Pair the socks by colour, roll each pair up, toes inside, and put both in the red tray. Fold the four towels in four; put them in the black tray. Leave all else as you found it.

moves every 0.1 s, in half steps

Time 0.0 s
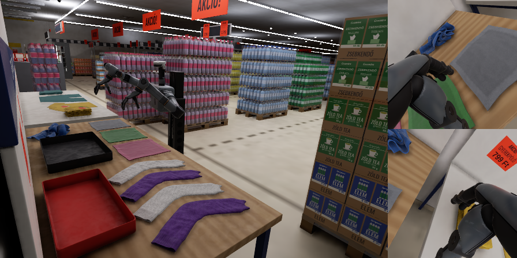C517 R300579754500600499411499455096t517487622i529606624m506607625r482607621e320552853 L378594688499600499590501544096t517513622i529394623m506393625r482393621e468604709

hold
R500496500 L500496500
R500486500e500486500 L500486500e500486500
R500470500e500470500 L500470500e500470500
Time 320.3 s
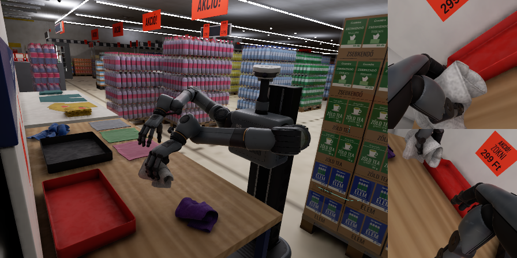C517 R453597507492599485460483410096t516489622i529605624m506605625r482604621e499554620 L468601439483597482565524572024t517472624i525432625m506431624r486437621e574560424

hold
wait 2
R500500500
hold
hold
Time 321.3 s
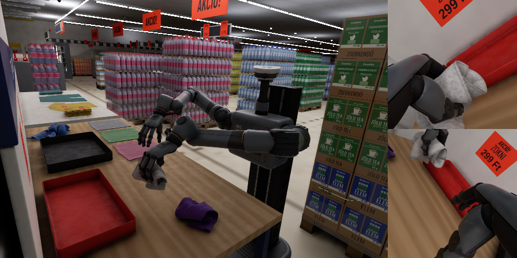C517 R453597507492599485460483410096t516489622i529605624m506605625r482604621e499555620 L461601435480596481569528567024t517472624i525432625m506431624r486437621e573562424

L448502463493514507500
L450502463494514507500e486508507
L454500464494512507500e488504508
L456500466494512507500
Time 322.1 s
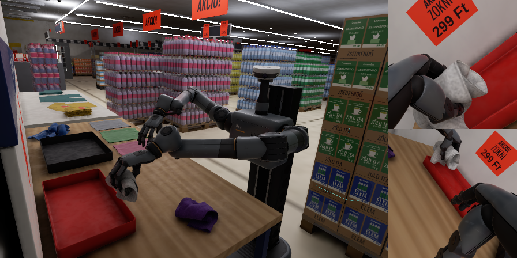C517 R453597507492599485460483410096t516489622i529605624m506605625r482604621e499555620 L441602420468592478575539552024t517472624i525432625m506431624r486437621e566568428

L461506470494508507500
L461512470496506507500
L461518470496506509500
L461522470494506509500e475522523
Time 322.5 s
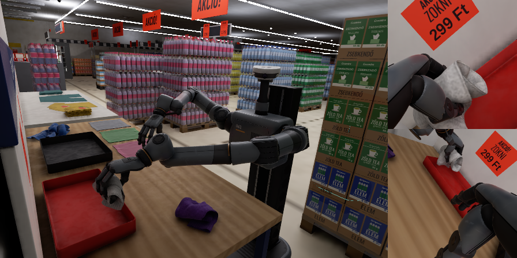C517 R453597507492599485460483410096t516489622i529605624m506605625r482604621e499555620 L432605413462589476576545547024t517472624i525432625m506431624r486437621e561573432

L465524470494506507500
L468524475496504507500
L472528478497504505500
L479526483497502504500
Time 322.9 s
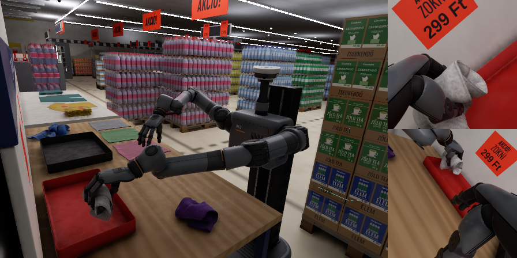C517 R453597507492599485460483410096t516489622i529605624m506605625r482604621e499555620 L425610407458587475576549543024t517472624i525432625m506431624r486437621e555578438

L486524489497502504500
L491520494
L495518495
L497518495
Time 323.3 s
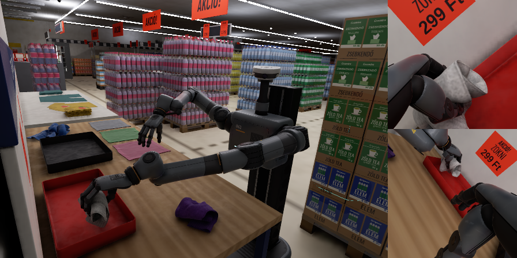C517 R453597507492599485460483410096t516489622i529605624m506605625r482604621e499555620 L423615406456586475575550543024t517472624i525432625m506431624r486437621e552583443

L496520497
L496520497
L498520500
L500520500
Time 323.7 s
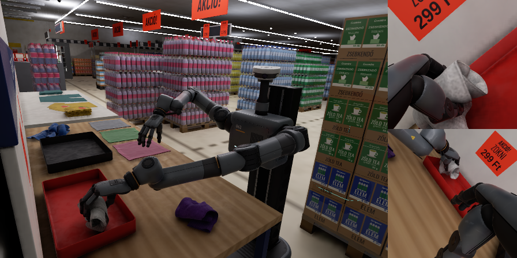C517 R453597507492599485460483410096t516489622i529605624m506605625r482604621e499555620 L423620406456586475575550543024t517472624i525432625m506431624r486437621e551586445

L500518500
hold
L500502500
hold
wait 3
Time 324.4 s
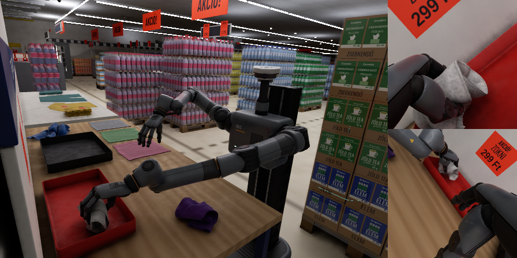C517 R453597507492599485460483410096t516489622i529605624m506605625r482604621e499555620 L422622406456586475575550543024t517472624i525432625m506431624r486437621e550588446

L504502501502500498500
L507506504503500495500
L509506504504500493500
L509506506504500493500
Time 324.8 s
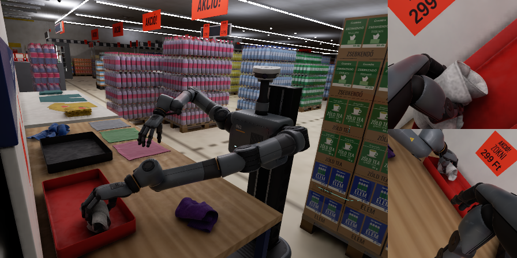C517 R453597507492599485460483410096t516489622i529605624m506605625r482604621e499555620 L424623406459588477577547544024t517472624i525432625m506431624r486437621e551587445

L509508506506500493500
L509508506506500493500
L509508504503500495500
L507506504503500495500
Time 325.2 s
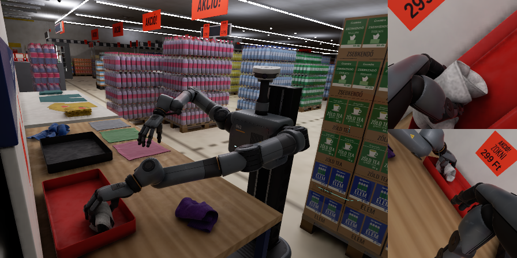C517 R453597507492599485460483410096t516489622i529605624m506605625r482604621e499555620 L426625407463591479579542545024t517472624i525432625m506431624r486437621e552585443

L507508506504500493500
L507508506504500493500
L507510506504500493500
L505508503503500495500
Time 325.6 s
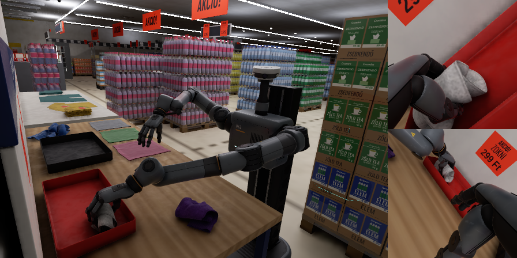C517 R453597507492599485460483410096t516489622i529605624m506605625r482604621e499555620 L427627408468593482581536546024t517472624i525432625m506431624r486437621e552585443

L504504503503500496500
hold
hold
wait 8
L500498498t500500499r500499500
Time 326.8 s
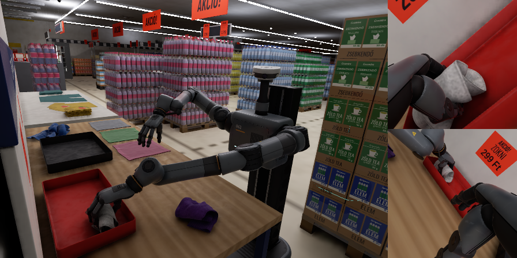C517 R453597507492599485460483410096t516489622i529605624m506605625r482604621e499555620 L428627409470594483582534547024t517472624i525432625m506431624r486437621e552585443

L500496498t500504500i500497500m500497500r499494500
L498496500i500499500m500499500
L498496500t500509500i501493500m500494500r499489500
L500496500t500504500i500498500m500499500r500496500
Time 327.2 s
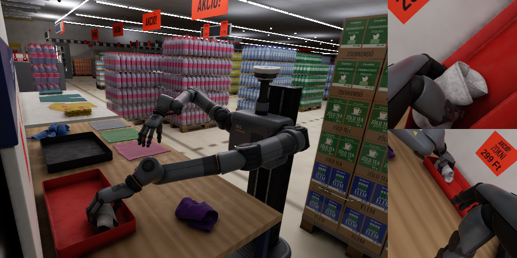C517 R453597507492599485460483410096t516489622i529605624m506605625r482604621e499555620 L428627409470594483581534547035t517479624i526427625m506427625r485428621e551584444

L500496500t500509500i501494500m500494500r499492500
L500496498t500502500i500499500m500499500r500498500
L500496500t500506500i501494500m500494500r499493500
L500496500t499500500i500499500m500499500r500499500
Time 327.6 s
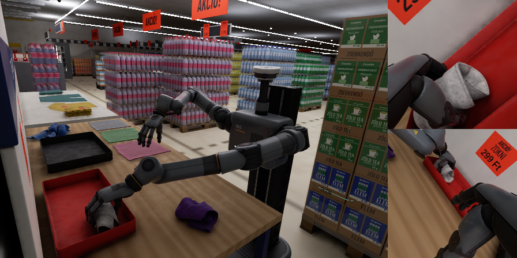C517 R453597507492599485460483410096t516489622i529605624m506605625r482604621e499555620 L428626408470594483582535546045t517484624i526423625m506423625r485423621e551584444

L500496500500500502500t500506500i501494500m500493500r499494500
L500494500t500501500i500499500m500498500r500499500
Lt500506500i501493500m500493500r499493500
L500494500t500501500i500498500m500499500r500498500
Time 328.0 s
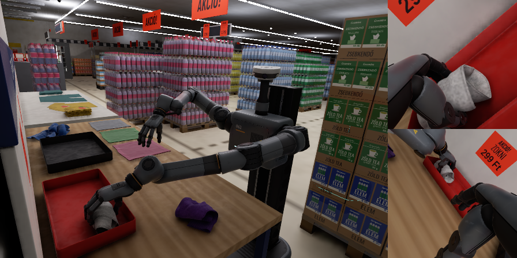C517 R453597507492599485460483410096t516489622i529605624m506605625r482604621e499555620 L427625408469594483581535546054t517488624i527418625m506418625r484418621e552584444

L502494500498500502500t500506500i501493500m500494500r499493500
L502494500t500509500i501492500m500492500r499492500e502490492
hold
hold
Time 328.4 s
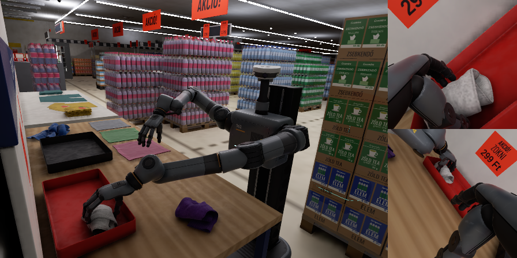C517 R453597507492599485460483410096t516489622i529605624m506605625r482604621e499554620 L428624408468593482581536546070t517497624i527410625m506410625r484410621e552582443

hold
hold
hold
hold
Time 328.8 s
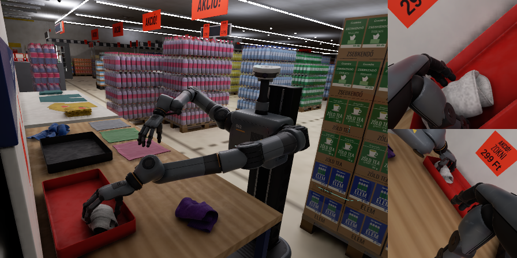C517 R453597507492599485460483410096t516489622i529605624m506605625r482604621e499554620 L428624408469593482581536546072t517498624i528410625m506409625r483409621e552582443

hold
hold
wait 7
L500482500500500502500
L500466500497500504500
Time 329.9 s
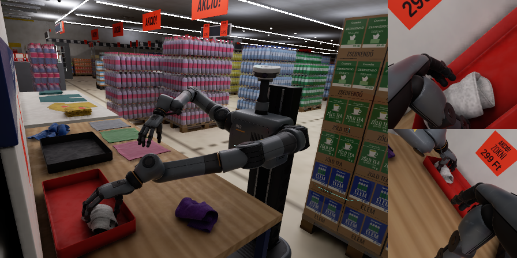C517 R453597507493599485460483410096t516489622i529605624m506605625r482604621e499554620 L427622408468593482581537546072t517498624i528410625m506409625r483409621e552582442

L502458500497500505500
L502460500
L500462500499500504500
L500464500
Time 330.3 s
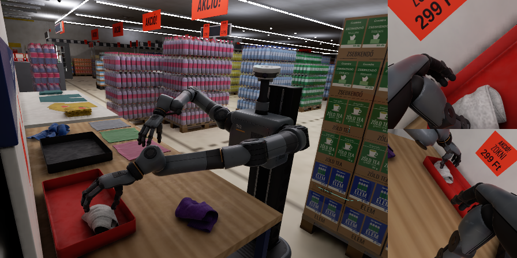C517 R453597507492599485460483410096t516489622i529605624m506605625r482604621e499554620 L428613408465591480579540545072t517498624i528410625m506409625r483409621e554578439

L500464500
Rt501499500r500501500 L502466500t500498500i500501500m500501500r500501500
R502500498 L509466498t500497500
R503500495 L518464493t500499500m500502500e523470478
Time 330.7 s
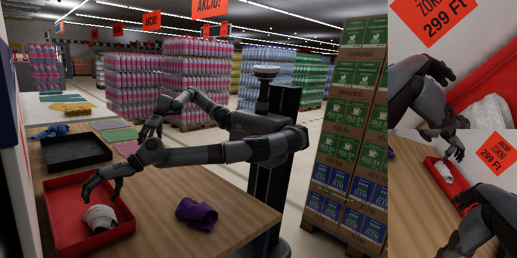C517 R453597507493599485460483410096t517488622i529605624m506605625r482605621e499555620 L429605408464591480579541545069t517496624i527410625m506410625r484410621e555575438

R506500491 L533464486500502498500t500499500m500501500r500501500
R508498489500502500500t500499500m500501500r500501500 L547466481501504496500t500495500i500503500m500502500r500502500
R511498488 L559466480503506496500t500501500i500499500m500501500r500502500
R513498484502502500500i500501500 L568466477503506496500t500497500i500501500m500502500r500503500
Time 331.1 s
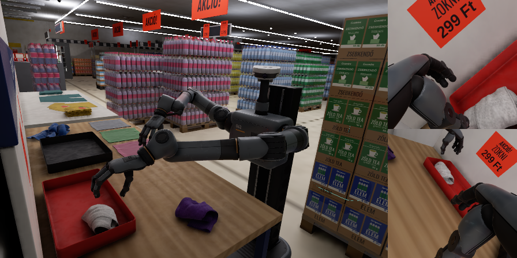C517 R455597505492599485459483410096t517488622i529605624m506606625r482606621e497556620 L440598404466592482581539543066t517494624i527411625m506412625r484412621e565568429

R516500483 L573470472503506496500t500499500i500501500m500502500r500501500
R514500480500502498500m500501500r500501500 L573476472503508495500t500499500i500500499m500501500r500503500
R515500479500504498500e478526487 L573484472503508495500t500495500i500503500m500502500e570476466
R517500477 L569490471503508495500t500498500i500503500m500503500e569480473
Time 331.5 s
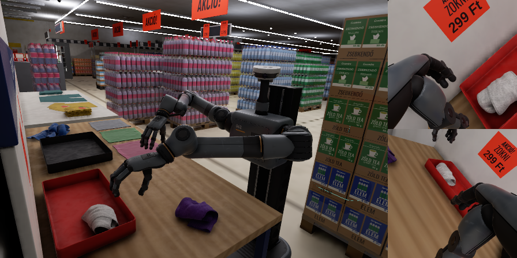C517 R458597500493599486457484411096t517488622i529604624m506607625r482607621e493560617 L456593398467593485585536539062t517492624i527413625m506414625r484415621e581563420

R520502473502504500500 L569496471503508495500i500502500m500501500e566486477
R523500466 L567500471503510495500t500495500i500504500m500503500r500502500e565490481
R529502457502504498500 L570500467501512496500t500501500i500501500m500501500e567492483
R535504450502504498500 L573500464501512496500t500497500i500502500m500502500e568490487
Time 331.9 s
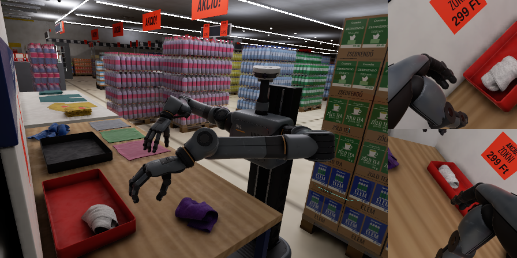C517 R464598492493599488454486412096t517488622i529604624m506607625r482607621e486568611 L471593392469594488589533532057t517489624i527416625m506416625r484416621e596560415

R539506441502504498500 L577498463503512495500t500501500i500501500
R542506435504504499500 L577498463503514495500t500497500i500502500r500501500
R543506431504506499500 L577500463503516496500t500499500m500501500
R546508428502506498500 L578502461501516494500t500497500i500502500m500501500r500502500
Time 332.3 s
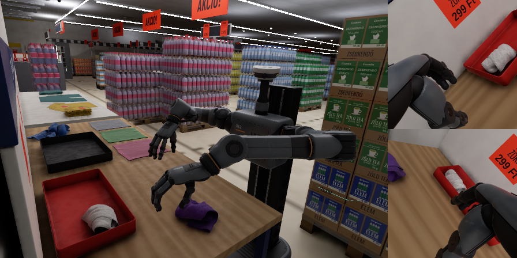C517 R473599478494599491450489414096t517488622i529604624m506607625r482607621e476577594 L488593384471595493593530523054t517488624i527418625m506417625r484417621e611559413

R546508426502506498500 L577498463501516494500t500500499m500502500
R546508428502506498500 L575498464501516494500t500497500i500502500r500502500
R545508430502506498500 L570500466501514496500t500501500i500501500
R543508431502506498500e495502413 L566500469501514496500t500501500
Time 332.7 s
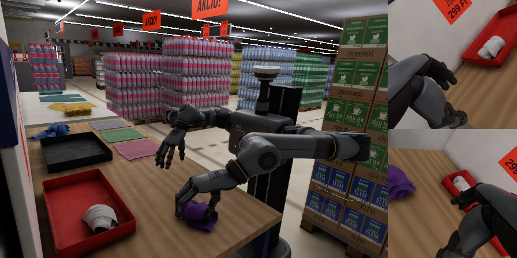C517 R483601462495600493446492416096t517488622i529604624m506607625r482607621e471581572 L504593376473596496595527512051t517487624i527419625m506419625r484419621e621560414

R540508437502504498500e501494418 L559498473501514496500t500501500i500501500m500501500r500501500
R534508442502504498500 L554500476501514494500t500499500
R531510447502504498500 L547500481501514494500t500499500m500501500e515494505
R530510453502504498500 L544500483501512496500
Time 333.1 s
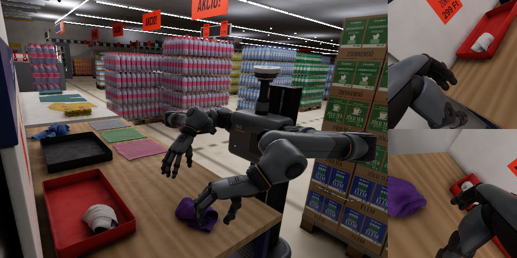C517 R491603449496600496443495418096t517488622i529604624m506607625r482607621e472580556 L516593371476597500597524502051t517487624i527420625m506419625r484420621e626560415

R530508455500504498500 L542502484500512498500
R528508455500504498500 L542506484501512496500
R526510454502504500500 L540506484501512496500
R525510456502504500500 L538508485501512496500
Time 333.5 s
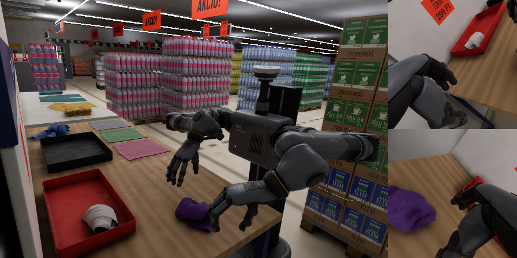C517 R497605439497600498441496420096t517488622i529604624m506607625r482607621e476580544 L525594368478598502597522493050t517487624i527420625m506420625r484420621e629560415

R525512458500504498500 L535510487499510496500
R525510458500504498500 L535510487498510498500
R525512460502504498500 L533510488500512498500
R522512462502504498500 L531512490501512496500
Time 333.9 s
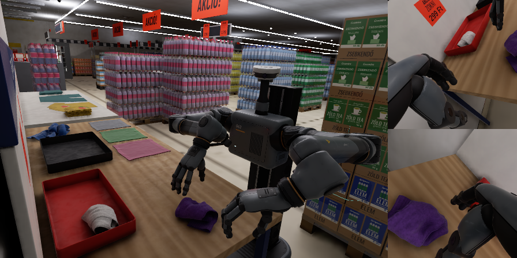C517 R502608430498600500438499421096t517488622i529604624m506607625r482607621e480581533 L532596365480598503597520485050t517487624i527420625m506420625r484420621e631561415

R522512464500504498500 L528514492501510496500
R520512463 L524514493500510498500
R519512465500502500500e523496466 L521512496498510498500
R519512469502504498500e522494472 L517512497498508498500
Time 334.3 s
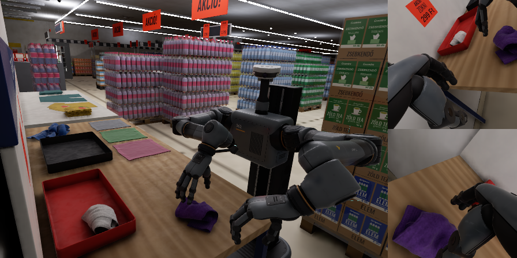C517 R507610422499600501436500423096t517488622i529604624m506607625r482607621e485580525 L537599364482598504596518477050t517487624i527420625m506420625r484420621e631562415

R512508482e513498484 L511508498500506498500
Re503498495 L504504501
L500496502500500500500e500494500
Re500504502 L500498502
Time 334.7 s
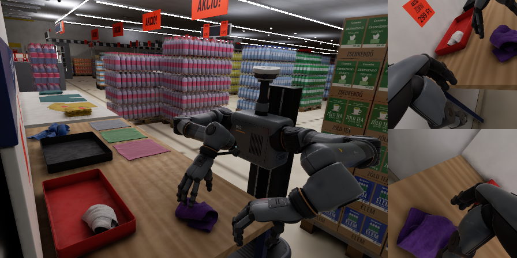C517 R507611421500600501435501424096t517488622i529604624m506607625r482607621e487579523 L538600364483598505595518476050t517487624i527420625m506420625r484420621e631563415

hold
hold
hold
hold
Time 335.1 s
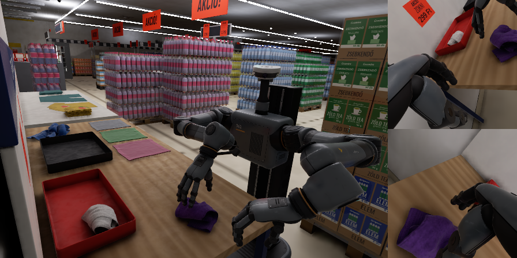C517 R508611421500600501436501424096t517488622i529604624m506607625r482607621e487580523 L538600364483598505595518476050t517487624i527420625m506420625r484420621e631562415

hold
hold
hold
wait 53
R502512500500496500500
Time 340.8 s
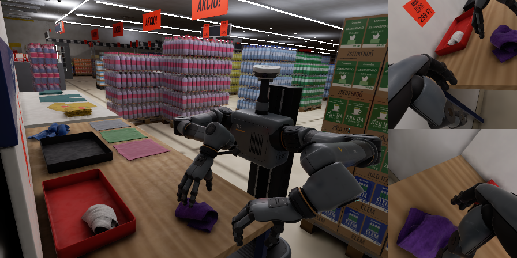C517 R508611421500600501436501424096t517488622i529604624m506607625r482607621e487580523 L538600364483598505595518476050t517487624i527420625m506420625r484420621e631562415

R504522501500492500500
R502528500500490500500
R502526500498492500500
R502526500498494500500
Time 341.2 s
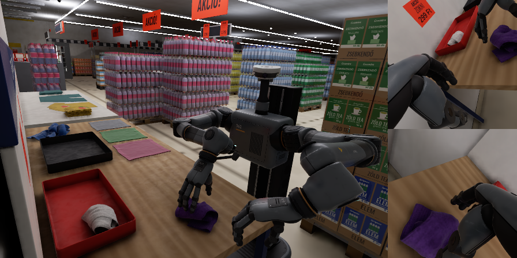C517 R508617421500600500441500420096t517488622i529604624m506607625r482607621e486583524 L538600364483598505595518476050t517487624i527420625m506420625r484420621e631562415

R502526502500494500500
R502526502
R500524502500498500500
R502522500
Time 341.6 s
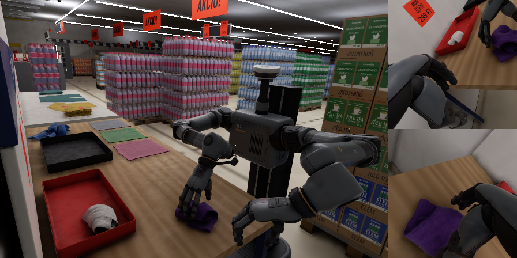C517 R508622421500600500443500418096t517488622i529604624m506607625r482607621e486586525 L538600364483598505595518476050t517487624i527420625m506420625r484420621e631562415

R502522500500498500500
R502524500e497502504
R500524502e497502504
R500520500e499508504
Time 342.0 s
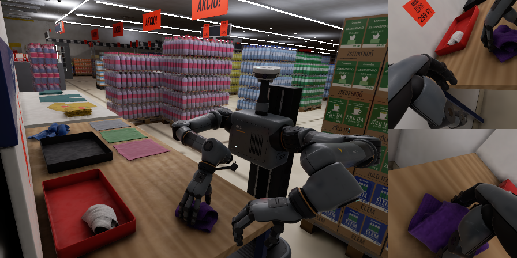C517 R509627421500600500444500417096t517488622i529604624m506607625r482607621e486587526 L538600364483598505595518476050t517487624i527420625m506420625r484420621e631563415

R500520500
R500512500
R500504500
hold
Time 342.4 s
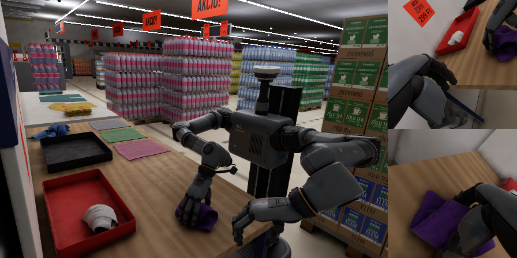C517 R509630421500600501444500417096t517488622i529604624m506607625r482607621e486589526 L538600364483598504595518476050t517487624i527420625m506420625r484420621e631562415

hold
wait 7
Rt500502501i500499500m500497500r500497500
hold
Rt500504501m500499500r500499500
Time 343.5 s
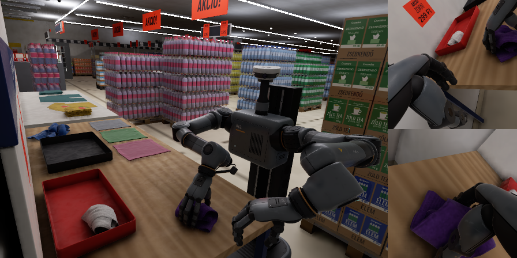C517 R509630421500600501444500417096t517489623i528600625m506604625r482605621e486589526 L538600364483598505595518476050t517487624i527420625m506420625r484420621e631562415

Rt500502501i500501500r500495500
Rt500506502i500499500m500499500r501493500
Rt500502500i500501499m500497499r500497500
Rt500503501i500501500m500499500r500497500
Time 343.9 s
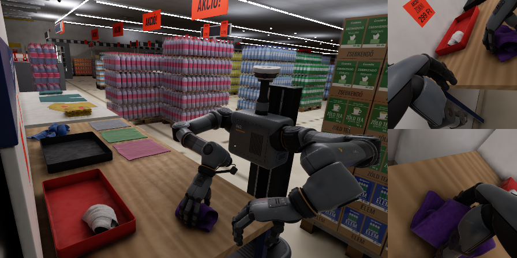C517 R509630421500600501444500417091t517494624i528599625m506603624r483600621e486589526 L538600364483598505595518476050t517487624i527420625m506420625r484420621e631562415

Rt499498500m500498500r500502500
Rt499501500i500499500m500498500r500499500
R500498500t500502500i500499500m500499500r500497500
Rt500507501i500497500m500499500
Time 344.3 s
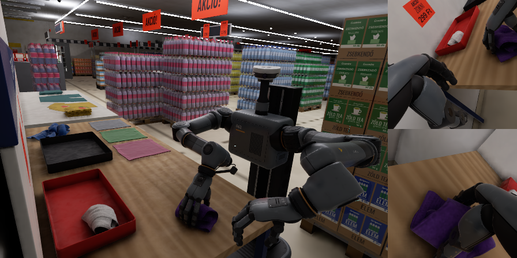C517 R509630421500600501444500417090t517494624i528600625m506602625r483598621e486589526 L538600364483598505595518476050t517487624i527420625m506420625r484420621e631562415

Rt500511502i500496501m500498500
Rt500510502
Ri500497501
hold
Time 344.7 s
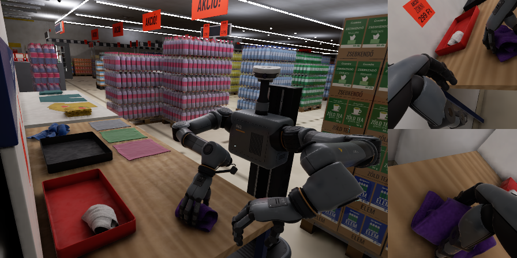C517 R509630421500600501444500417076t517505626i528596626m506600624r483597621e486589526 L538600364483598505595518476050t517487624i527420625m506420625r484420621e631562415

Rt500501499i500498500m500499500r500499500
hold
Rt500501500m500498501
R500498502t500502500i500498500r500498500
Rm500498500
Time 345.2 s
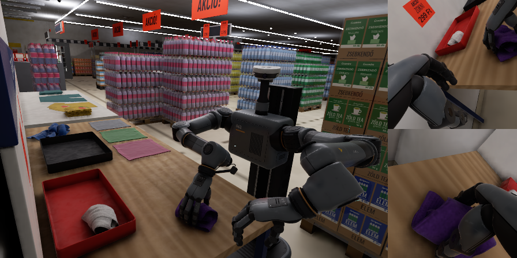C517 R509630421500600501444500417073t517506626i528593626m506598625r483596621e486589526 L538600364483598505595518476050t517487624i527420625m506420625r484420621e631562415

Rr500498500
hold
Rt500501500i500499500m500499500r500499500
Rt500501499r500499500
hold
Rt500501499m500499500r500498500
Rt500503500i500497500m500497500r500497500
Rt500503500m500496500r500496500
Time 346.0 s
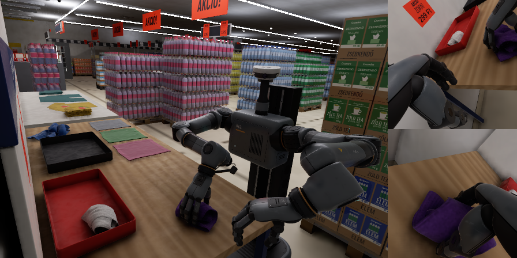C517 R509630421500600501444500417067t517509625i528591626m506595625r483592621e486589526 L538600364483598505595518476050t517487624i527420625m506420625r484420621e631562415

Rt500504500i500496499m500496500
Ri500497499m500497500r500497500
Rt500503499i500497499m500497500r500497500
Rt500505499i500497500m500496500r500495500
Rt500506499i500496500m500495500r500495500
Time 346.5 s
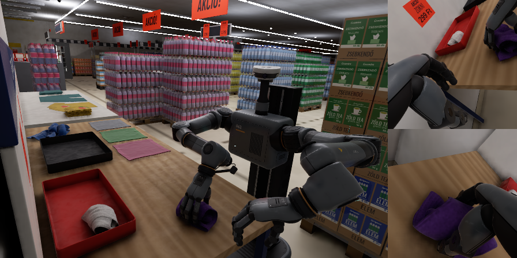C517 R509630421500600501444500417057t517514624i527585625m506590625r484587621e486589526 L538600364483598505595518476050t517487624i527420625m506420625r484420621e631562415

Rt500506499i500494500m500494500r501494500
Rt500506499i500494499m500494499r501494500
Rt500506499i500494499m500494499r501493500
Rt500507499i500494499m500494499r501494500
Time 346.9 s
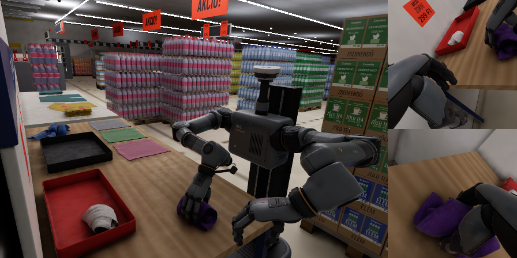C517 R509630421500600501444500417044t517521623i526579624m506583624r484580621e486589526 L538600364483598505595518476050t517487624i527420625m506420625r484420621e631562415

Rt500506499i500494500m500495500r501494500
Rt500506499i500495500m500495500r500495500
Ri500495500m500496500r500496500
Rt500505500i500496500m500496500r500496500
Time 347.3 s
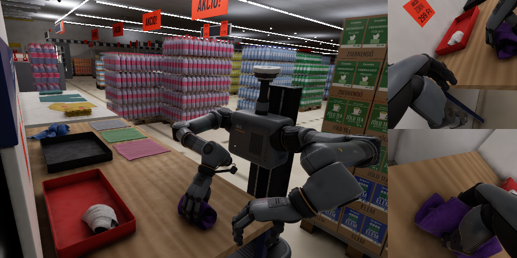C517 R509630421500600500444500417032t517526622i526573624m506577624r485574621e486589526 L538600364483598504595518476050t517487624i527420625m506420625r484420621e631562415

Rt500505500i500496500m500496500r500496500
Ri500496499m500496500r500496500
Rt500505499i500495499m500496500r500496500
Rt500505499m500496500r500496500
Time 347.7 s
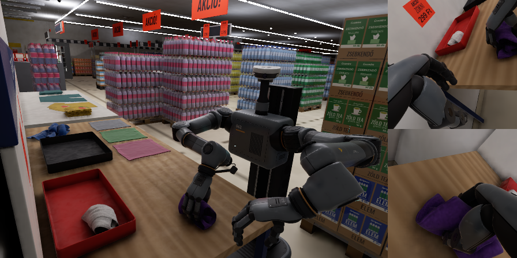C517 R509630421500600501444500417025t517530622i526569624m506573624r485570621e486589526 L538600364483598504595518476050t517487624i527420625m506420625r484420621e631562415

Ri500496500
Rt500505499r500497500
Ri500497500m500498500
Rt500503500r500497500
Rt500501500i500499500
Rt500499501
Rr500498499
Rt500499500
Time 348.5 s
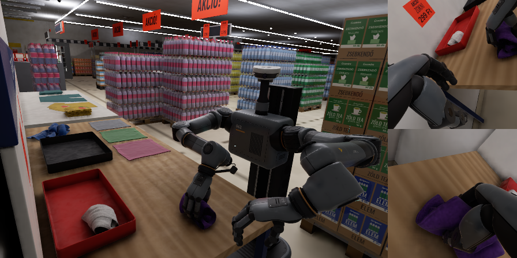C517 R509630421500600501444500417022t517530623i525567624m506569624r486564621e486589526 L538600364483598505595518476050t517487624i527420625m506420625r484420621e631562415

hold
Rt500499500r500499500
R500498500i500500501
R500488500
R500478500
R500474500498500502500i500500499r500499500
